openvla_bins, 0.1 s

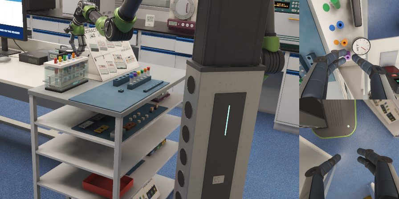R 361 195 1696, -6 94 33, -32 -33 89, 39, tips 0 -29 145, 12 28 147, -12 28 147. L -381 -256 1880, -7 94 33, -77 -26 59, 12, tips 0 15 146, 12 -14 147, -12 -14 146. Base. Camera 1435, 7 -94 -33

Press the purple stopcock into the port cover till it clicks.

128 128 128 128 128 128 80 128 128 128 128 128 128 128 128 128 128 124 126 128 128 128 26 128 128 128 128 128 128 128 128 128 128 128 128
